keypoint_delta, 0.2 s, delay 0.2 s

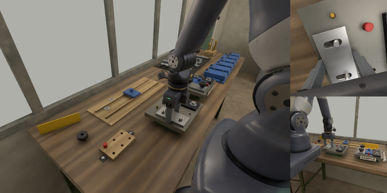R 116 374 450, -1 100 0, 59 1 81, 58. Base. Camera 438, 1 54 84, 100 -2 0

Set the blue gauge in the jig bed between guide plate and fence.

R500498500494500492507500508
